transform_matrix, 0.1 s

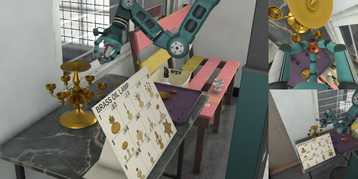R 493 170 264, 45 9 -89, 55 -81 19, 30, tips 0 -23 151, 20 12 152, -20 12 152. Base. Camera -355 1245 718, 49 -77 -40, -84 -55 3
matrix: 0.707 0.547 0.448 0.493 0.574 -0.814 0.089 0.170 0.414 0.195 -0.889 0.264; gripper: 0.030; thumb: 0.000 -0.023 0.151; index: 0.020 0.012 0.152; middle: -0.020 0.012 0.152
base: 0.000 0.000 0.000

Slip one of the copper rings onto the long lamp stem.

matrix: 0.824 0.507 0.255 0.525 0.506 -0.860 0.074 0.219 0.257 0.068 -0.964 0.288; gripper: 0.015; thumb: 0.000 -0.010 0.146; index: 0.003 0.002 0.143; middle: -0.003 0.002 0.142
